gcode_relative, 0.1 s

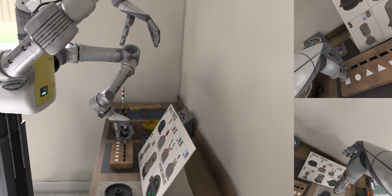R 557 -155 1358, 0 0 -100, 100 0 0, 104, tips 9 -10 133, 25 112 135, 7 113 135, -11 113 131. L 473 69 848, 10 -7 -99, -97 -22 -8, 0, tips 18 -42 123, 19 -60 124, 7 -47 77, -11 -44 68. Base. Camera 642 -1147 1468, -5 95 -31, 100 6 2

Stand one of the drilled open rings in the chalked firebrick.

T2 G91 G1 X-0.3 Y-0.3 Z-0.4
